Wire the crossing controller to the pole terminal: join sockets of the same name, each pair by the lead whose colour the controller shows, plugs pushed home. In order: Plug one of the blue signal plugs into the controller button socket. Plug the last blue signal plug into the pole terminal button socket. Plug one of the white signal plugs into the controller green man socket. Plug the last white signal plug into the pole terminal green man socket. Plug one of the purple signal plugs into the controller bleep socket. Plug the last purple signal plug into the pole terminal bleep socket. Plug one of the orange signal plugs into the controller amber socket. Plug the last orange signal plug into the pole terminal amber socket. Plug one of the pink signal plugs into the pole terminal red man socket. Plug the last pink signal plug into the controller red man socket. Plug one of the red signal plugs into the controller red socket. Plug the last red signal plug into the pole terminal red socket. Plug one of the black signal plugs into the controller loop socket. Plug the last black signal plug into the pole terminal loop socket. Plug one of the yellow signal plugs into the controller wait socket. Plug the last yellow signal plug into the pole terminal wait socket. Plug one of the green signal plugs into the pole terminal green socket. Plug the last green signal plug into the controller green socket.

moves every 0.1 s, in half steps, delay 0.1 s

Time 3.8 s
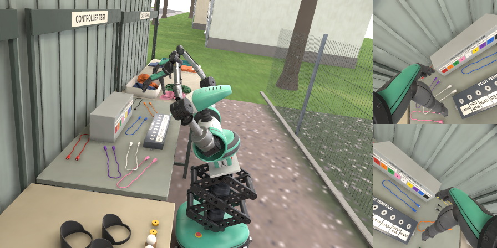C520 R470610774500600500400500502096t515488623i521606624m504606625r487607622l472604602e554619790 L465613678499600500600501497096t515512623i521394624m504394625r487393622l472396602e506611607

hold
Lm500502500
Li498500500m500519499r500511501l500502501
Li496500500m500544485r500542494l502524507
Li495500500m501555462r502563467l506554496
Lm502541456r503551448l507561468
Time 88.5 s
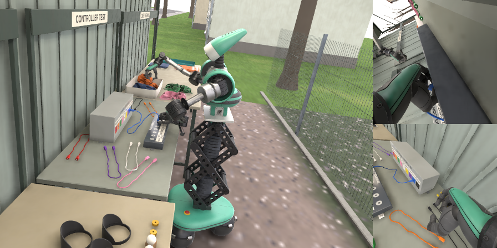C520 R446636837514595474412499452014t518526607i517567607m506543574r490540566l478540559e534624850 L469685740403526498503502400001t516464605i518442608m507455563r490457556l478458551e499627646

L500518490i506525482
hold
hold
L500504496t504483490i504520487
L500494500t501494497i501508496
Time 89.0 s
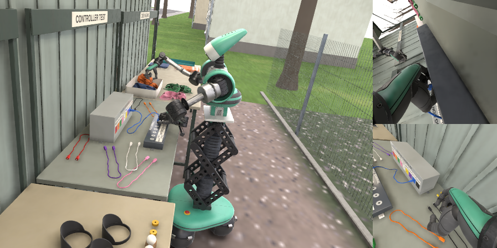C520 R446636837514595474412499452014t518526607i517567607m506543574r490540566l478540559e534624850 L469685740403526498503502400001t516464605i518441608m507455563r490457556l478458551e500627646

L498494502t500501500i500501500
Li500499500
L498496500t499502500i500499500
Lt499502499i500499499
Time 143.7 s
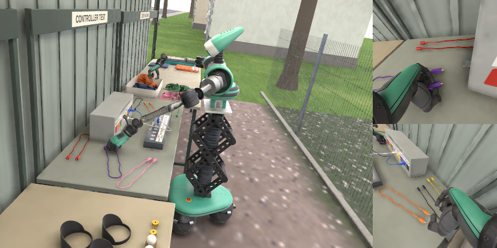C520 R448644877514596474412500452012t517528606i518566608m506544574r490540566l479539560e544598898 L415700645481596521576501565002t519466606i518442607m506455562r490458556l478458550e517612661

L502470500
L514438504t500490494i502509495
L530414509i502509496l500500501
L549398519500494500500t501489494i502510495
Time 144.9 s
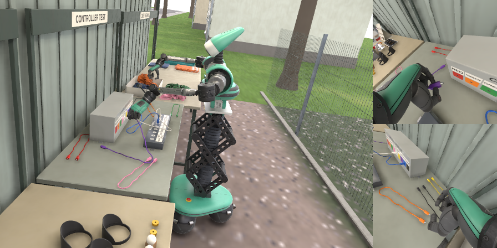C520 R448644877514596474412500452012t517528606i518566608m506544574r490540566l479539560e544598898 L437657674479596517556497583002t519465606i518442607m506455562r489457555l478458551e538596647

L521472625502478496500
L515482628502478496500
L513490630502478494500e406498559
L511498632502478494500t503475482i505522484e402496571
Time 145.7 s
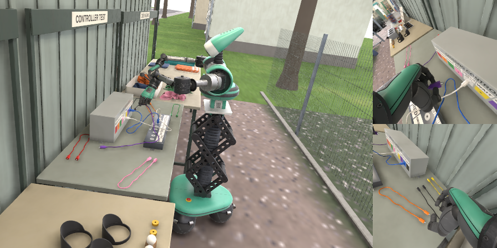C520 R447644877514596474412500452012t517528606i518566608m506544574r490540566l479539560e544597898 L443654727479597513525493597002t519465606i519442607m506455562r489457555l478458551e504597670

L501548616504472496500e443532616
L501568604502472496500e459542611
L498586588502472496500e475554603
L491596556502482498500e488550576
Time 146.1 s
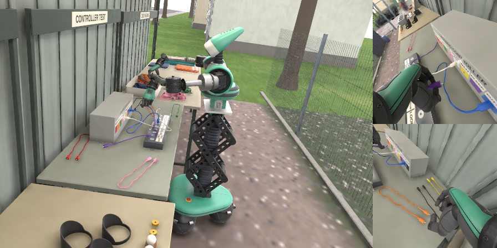C520 R448645877514596474412500452012t517528606i518566608m506544574r490540566l479539560e544596898 L443669752480597510502490600002t518465606i519442607m506455562r489457555l478458551e490607699

L483592526e499542548
L476564507502500500500e501526530
L474528501
L482506500
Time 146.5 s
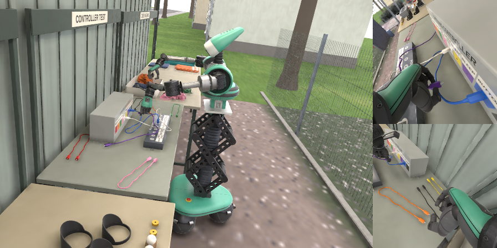C520 R447644877514596474412500452012t517528606i518566608m506544574r490540566l479539560e544596898 L438682756480598510498490599002t518465606i519442607m506455562r489457555l478458551e490613707

L492500500t502479486i504520488
Lt501483489i503516491m500500499r500499499l500500499
Lt501487492i502512494
Lt501488493i502511495
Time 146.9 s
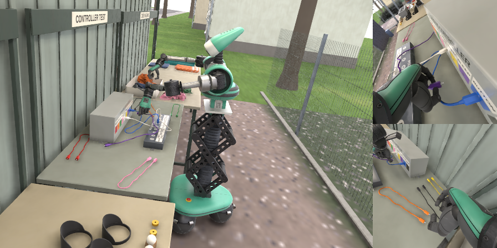C520 R448644877514596474412500452012t517528606i518566608m506544574r490540566l479539560e544596898 L437682756480597510499490599002t518465606i519442608m506455562r490456555l477458550e490613707

Lm500500501l501500501
hold
Lr500501501
hold
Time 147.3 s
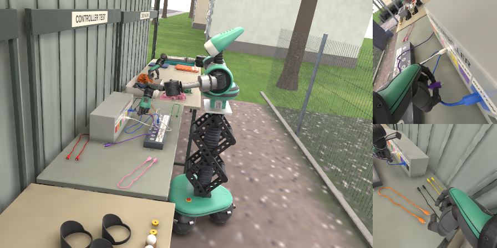C520 R448644877514596474412500452012t517528606i518566608m506544574r490540566l479539560e544596898 L437682756480597510499490599003t518466606i519442608m506455562r490456555l478458550e490613707

L496500500500496502500
L488500502502492504500
L476502505504486506500
L466504505504480508500
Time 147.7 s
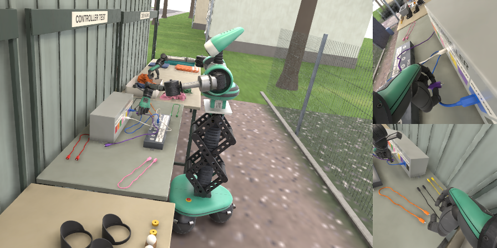C520 R448644877514596474412500452012t517528606i518566608m506544574r490540566l479539560e544596898 L434682756477597510494488599003t518466606i520442608m506455562r490457556l478458551e490613709

L466504505504482508500
L470502503504486508500
L476500503
L482500502
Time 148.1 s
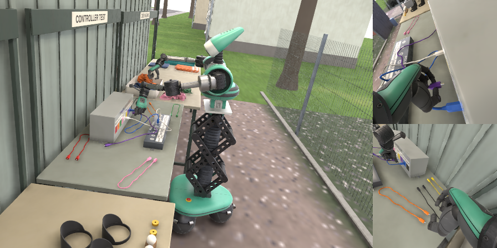C520 R447644877514596474412500452012t517528606i518566608m506544574r490540566l479539560e544596898 L428683757472595510484485598003t518466606i520442608m506455562r490457556l478458551e490614713

L490498500
hold
hold
L500500500
L500500500500498500500
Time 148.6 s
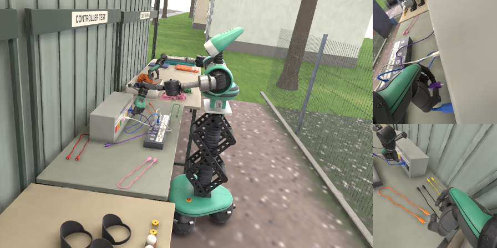C520 R448644877514596474412500452012t517528606i518566608m506544574r490540566l479539560e544596898 L426683757471595510484485598003t518466606i520442608m506455562r490457556l478458551e490614715

hold
hold
L496500500
L492500502502498500500
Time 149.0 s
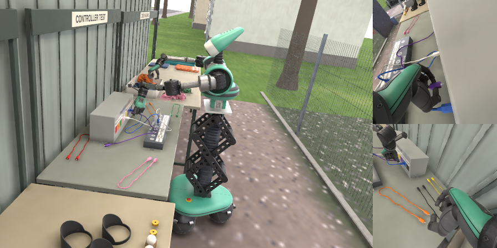C520 R448644877514596474412500452012t517528606i518566608m506544574r490540566l479539560e544596898 L426683757471595510484485597003t518466606i520442608m506455562r490457556l478458551e490614716

L488498502502496500500t503487493i501512494
L488498502502494498500
L488498500
L490500500
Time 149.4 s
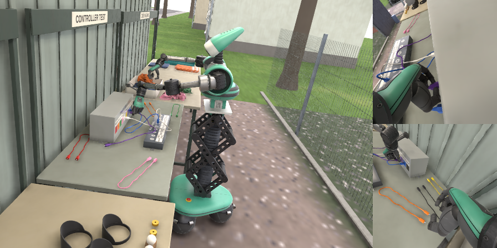C520 R448644877514596474412500452012t517528606i518566608m506544574r490540566l479539560e544596898 L424683757472595510480484597003t519466606i518442608m506455562r490457556l478458551e490614719

L490498500
L490498500
L486498502t502486492i503512493
L482498502t502484490i503515491
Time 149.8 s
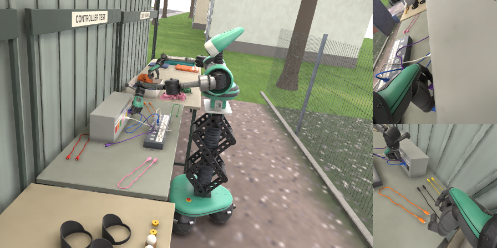C520 R448644877514596474412500452012t517528606i518566608m506544574r490540566l479539560e544596898 L422683758472596510480484597003t518466606i518442608m506455562r490457556l478458551e490614721

L480498505t503482489i502518489
L478498507t503480489i500521486
L478498507t504479488i503523484
L476498505t505477486i505525482
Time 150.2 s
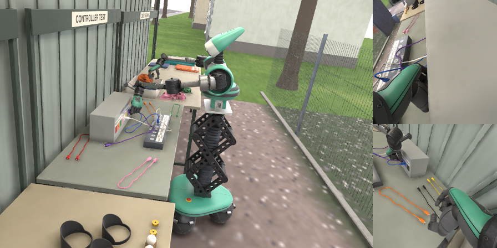C520 R448644876514596474412500452012t517528606i518566608m506544574r490540566l479539560e544596898 L421683758472596510480484597001t515464604i518441608m506455562r490457556l478458551e490614724

hold
hold
Li506526481
hold
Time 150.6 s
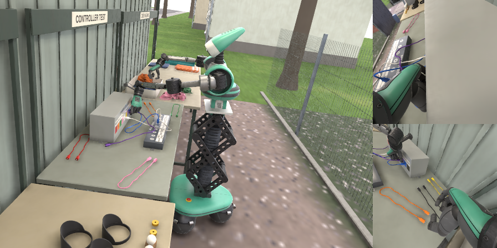C520 R448644876514596474412500452012t517528606i518566608m506544574r490540566l479539560e544596898 L420683758472595510480484597000t513462604i518440609m506455562r490457556l478458551e491614726

hold
L480498503
L476500501
L476500499
L478500497
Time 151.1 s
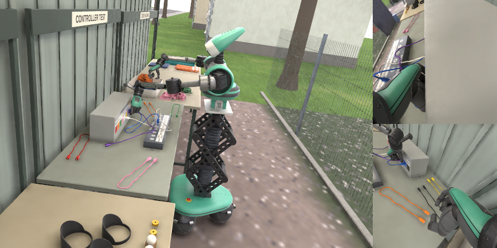C520 R448644876514596474412500452012t517528606i518566608m506544574r490540566l479539560e544596898 L420683758472595510480484597000t513461603i518440609m506455562r490457556l478458551e491614727

L480496499
L482492502
L482494506
L484498508
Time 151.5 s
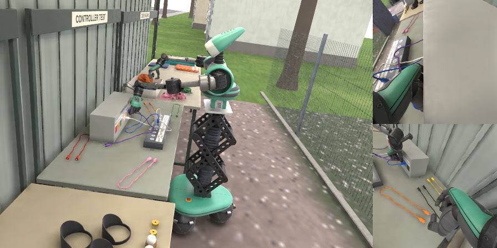C520 R448644876514596474412500452012t517528606i518566608m506544574r490540566l479539560e544596898 L419683758472595510480484597000t512461604i518440609m506455562r490457556l478458551e491614727

L486500508
L488502506
L488498504
L488496504
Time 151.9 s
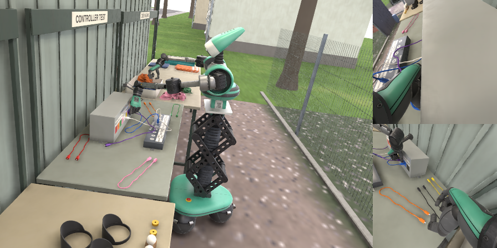C520 R448644876514596474412500452012t517528606i518566608m506544574r490540566l479539560e544596898 L418683758471595510480484597000t512461603i518440609m506454562r490457556l478458551e491614728

hold
L488496504
hold
hold
L498498502t505489494i503516492
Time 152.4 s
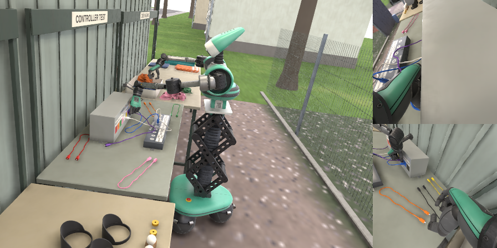C520 R448644876514596474412500452012t517528606i518566608m506544574r490540566l479539560e544596898 L418683758472595510480484597000t512461603i518440609m506454562r490457556l478458551e491614727

L506500500t500500499i500501500
Lt499501500i499500500
L504500502t499501500i499499500
Lt500502501i500499499
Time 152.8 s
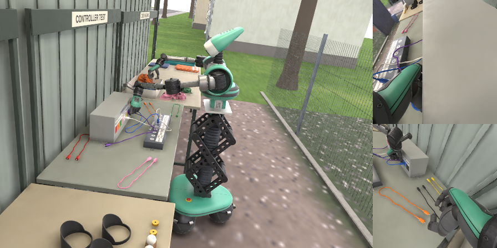C520 R447644877514596474412500452012t517528606i518566608m506544574r490540566l479539560e544596898 L419683758471595510480484597001t511463603i518438610m506455562r490457556l478458551e490614725

L504498502500502500500t500503500i500498499
L510498500500508498500t502508502i499495499m500501504r500502504l501502503e497490480
L516498496500518498500t504507502i499496498m500502507r500501504l500501503e495492460
L522496493500524498500t505505502m500501508r500502507l500501503e497494446
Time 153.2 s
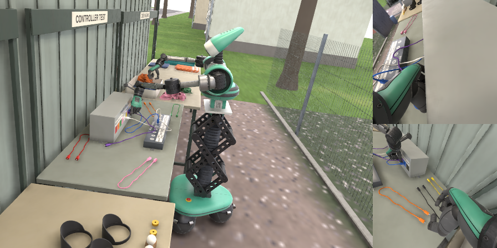C520 R448644877514596474412500452012t517528606i518566608m506544574r490540566l479539560e544596898 L420683758473596511484484597009t512468605i517434609m506455565r490458558l478459552e490613723

L526498495500528496500t505498501i501504499m500501508r500501507l501502507
L526498495500526496500t503496501l501502506
L522498495500522496500t501496500i500505500m500500503
L512498498500514498500i500505500
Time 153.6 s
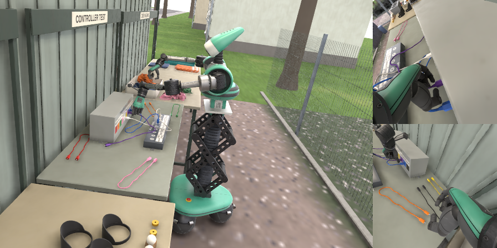C520 R448644877514596474412500452012t517528606i518566608m506544574r490540566l479539560e544596898 L426683757477596516502484599006t518468606i518436607m506457574r490460565l479461559e490613713

hold
Lt500499500i501505500
Lt500498500i501505500
Lt500498500i501505500
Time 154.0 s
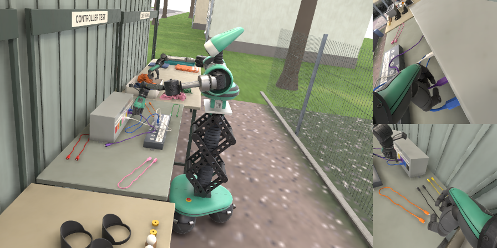C520 R448644877514596474412500452012t517528606i518566608m506544574r490540566l479539560e544596898 L427683757479596517507484599001t518466606i519443608m506457574r490459566l479461560e490612710

Lt500497500i500505500
Lt500497500i500499500
Lt500497500
Lt500502500i500501500
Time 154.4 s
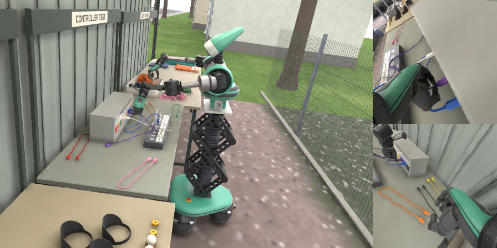C520 R448644876514596474412500452012t517528606i518566608m506544574r490540566l479539560e544596898 L427683757479596517506484599000t518463606i519444608m506457574r490459566l479461560e490612710

Lt501493495i502511494m500500498r500500499l500500499
Lt502483488i504519487m500500497r500500497l501500497
Lt503478485i505522483m500500497
Lt503478485i504522483m500500497r500500497l501499497
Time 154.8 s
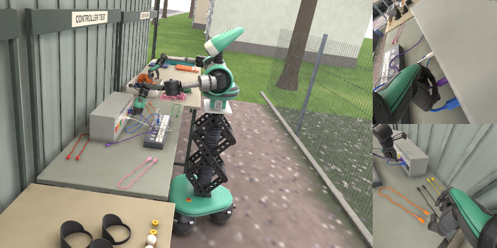C520 R448644877514596474412500452012t517528606i518566608m506544574r490540566l479539560e544596898 L427683757479596517506484599000t518462605i520447607m506456572r490459564l479461558e490612710

L496498502i505522483m500500497r500500497l501500498
L492496504t503477484m500500497l500500498
L490496504t504477484i506523482m500500497r500500497l500500498
L488498504m500500497l500500498
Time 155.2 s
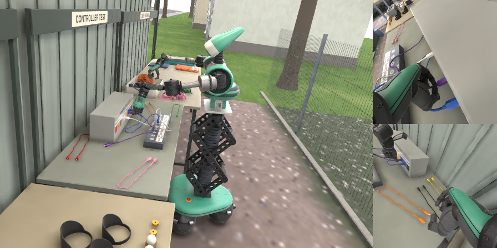C520 R448644876514596474412500452012t517528606i518566608m506544574r490540566l479539560e544596898 L427683757479596517506484599000t517461605i519446607m507456568r490460561l479461555e490612710

L486498504t504477483i506524481m500500497r500499497l500499498
L482498506
L480498507m500499497r500499498l500499498
L480498507
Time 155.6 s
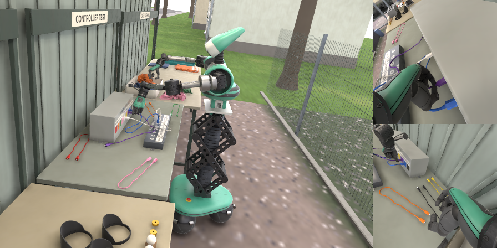C520 R448644876514596474412500452012t517528606i518566608m506544574r490540566l479539560e544596898 L426683757479596517506484599000t516460605i519446608m507456565r490459558l479460552e490612711

hold
Lr500499499l500499499
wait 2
L492500502t505480485i505522483m500500501l500500501
L500500500t503491494i502510492m500501505r500502502l501501503
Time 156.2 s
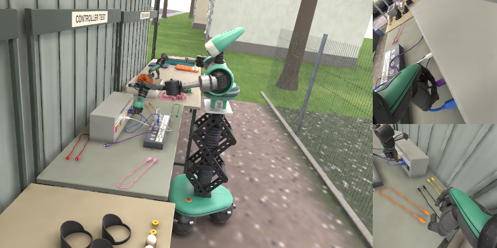C520 R448644876514596474412500452012t517528606i518566608m506544574r490540566l479539560e544596898 L426682757479596517506484599000t516460605i519446608m507455563r490458556l478458551e490613712

L502500500t502506500i500494499m500499507r500502507l501502507
Lt501512503i498488500m500501509r500501505l500502504
Lt501513503i497487500m500501507r500500504
Lt500508502i497491501r500500502l500500502
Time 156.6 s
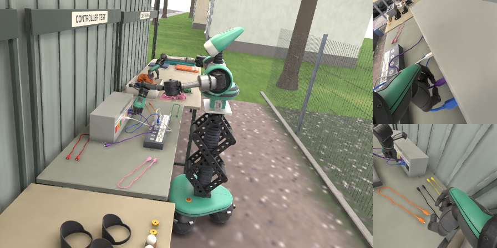C520 R447644877514596474412500452012t517528606i518566608m506544574r490540566l479539560e544596898 L426683757479596517506484599009t517471607i518436608m507457573r490460562l478461556e490613710

Lt500502499i499498500
Lr500500502
Lr500500502l501500502
Li500501500r500500502
L500496500t500497500i500503500
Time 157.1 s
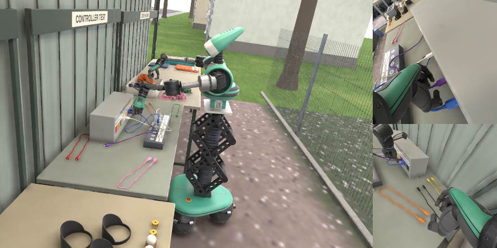C520 R448644877514596474412500452012t517528606i518566608m506544574r490540566l479539560e544596898 L426683757479596517506484599012t517473606i517433608m507457574r490460565l479461559e490613710

L502486500t500495500i501505500
L506472500i501505500
L516446494i501505500e495472476
L526422485i500505500e497460458
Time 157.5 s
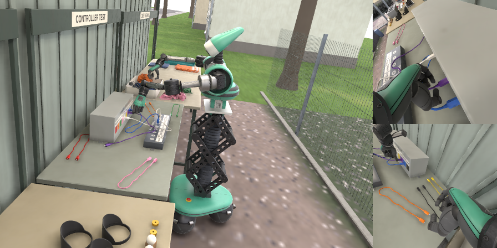C520 R448644877514596474412500452012t517528606i518566608m506544574r490540566l479539560e544596898 L427679757479596517506484599005t518468607i518438608m507457574r490460566l479461559e490611709

L529410461t500498500i500505500e504458436
L530414435t500498500i500505500e512460420
L524426409t500497500i501505500
L517442396t500497500i501505500
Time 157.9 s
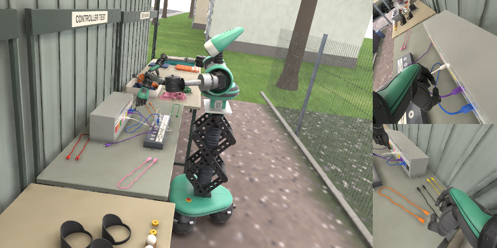C520 R448645877514596474412500452012t517528606i518566608m506544574r490540566l479539560e544596898 L433660745478596517506484599000t517466607i519445608m507457574r490460566l479461559e492601692

L507456386500502502500t500497500
L501468382498506504500t500497500e550478409
L497480380498510508500t500497500i500501500e560480408
L493488380498514512500t500496500e570486410
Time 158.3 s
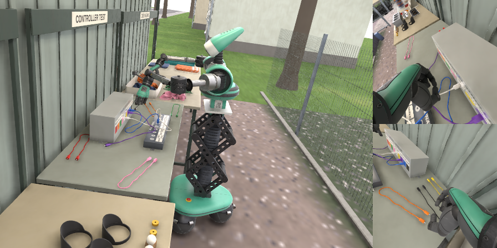C520 R447644877514596474412500452012t517528606i518566608m506544574r490540566l479539560e544596898 L434653724477596517510485598000t518462607i519448608m507457574r490460566l479461559e499598677

L489496378498516514500t500495500e576498418
L483502378500516516500t500498498i500503498e578498428
L479510381500516516500t501495496i501506496m500500497r500500497l500500497e574500440
L475518385498516516500t501498498i501503498e571504450
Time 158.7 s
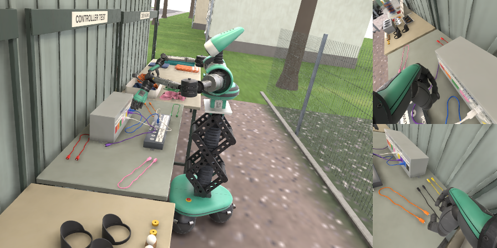C520 R448644877514596474412500452012t517528606i518566608m506544574r490540566l479539560e544596898 L431653699469593520522486596000t517460607i519448608m507457574r490460566l479461559e514597660

L469526387498516516500m500500497r500500497e557506464
L463532389498516516500t500498499i500502499m500500497r500500497l500500498
L457542393498516516500r500499498l500499498
L451550401500516518500i500502499m500499498
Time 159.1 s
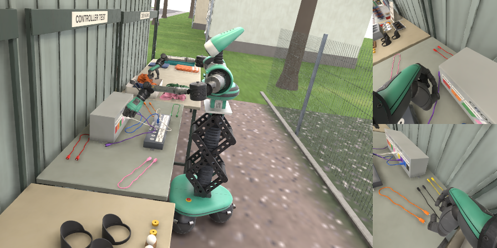C520 R448644877514596474412500452012t517528606i518566608m506544574r490540566l479539560e544596898 L424658675462589524535491593000t518460606i519449608m507457570r490460561l479460556e527598652

L444564413500518518500t500498499
L438574424498518518500
L432582444498516518500
L433588460500514516500t500499499e441540542
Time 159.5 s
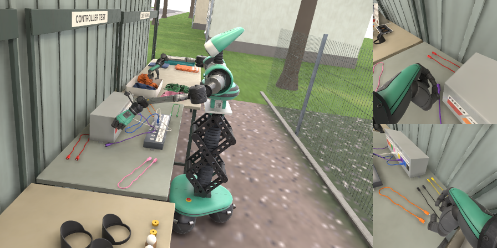C520 R448644877514596474412500452012t517528606i518566608m506544574r490540566l479539560e544596898 L410673657454584529549497587000t517460606i519449608m507456569r491459561l479460555e524604653

L445592479500510512500
L462586491498506508500i501501499
L480570501
L492544502i500501499
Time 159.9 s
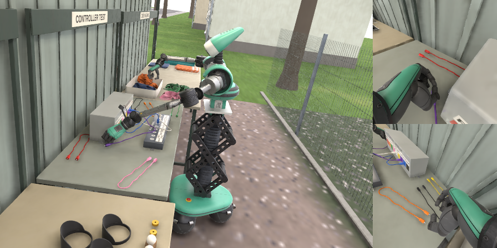C520 R447644877514596474412500452012t517528606i518566608m506544574r490540566l479539560e544596898 L402689653451581532555500584000t517461606i520449607m507456569r491459561l479460555e516611661

L498522502
L500508502
hold
hold
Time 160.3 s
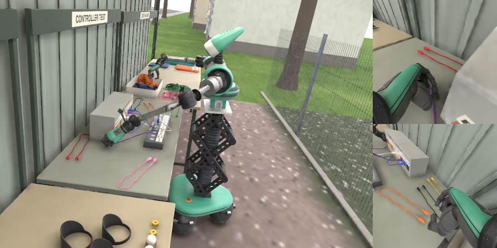C520 R448644877514596474412500452012t517528606i518566608m506544574r490540566l479539560e544596898 L401693654451581531554500584000t517461606i519449607m507456569r491459561l479460555e514615664

hold
Lt501498499
hold
L500502500
L498506502
L498508502502502502500
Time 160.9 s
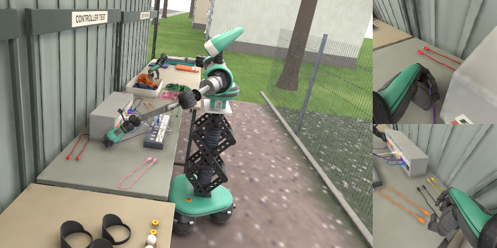C520 R448644877514596474412500452012t517528606i518566608m506544574r490540566l479539560e544596898 L401693654451581531554500584000t518461606i519449607m507456569r491459561l479460555e514615664

L498508504
L500510500
L498510502
L498510502500500502500
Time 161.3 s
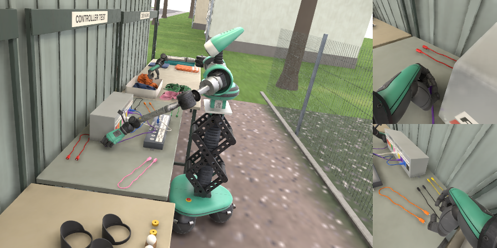C520 R448644877514596474412500452012t517528606i518566608m506544574r490540566l479539560e544596898 L401695654451581533555500584000t518461606i519449607m507456569r491459561l479460555e513616665

L498508502
L500510500
L500510500i500502499
L502510500
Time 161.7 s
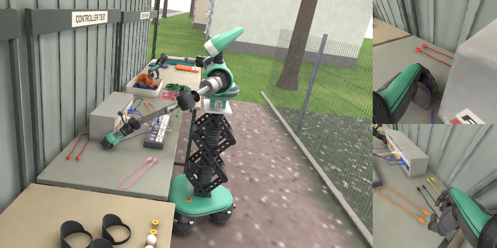C520 R448644877514596474412500452012t517528606i518566608m506544574r490540566l479539560e544596898 L400697655450580533555500583000t518461606i519449607m507456569r491459561l479460555e512618667

L502510500t500494497i501505497
L500510500t501488493i502511493m500500499r499500499
L500500500t502486492i503513492m500500497r499499498l500500498
Lt502484491i503514491r500500497
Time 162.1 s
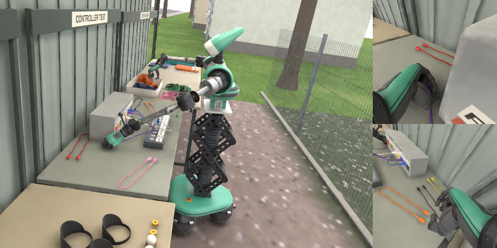C520 R448644877514596474412500452012t517528606i518566608m506544574r490540566l479539560e544596898 L401699655450580533555500584000t518460606i520450607m507456568r490459560l479460555e512619668

Lt502484490m500500497r500499497l500499498
Lm500499497l500499498
Lr500499498
L500498500r500499499
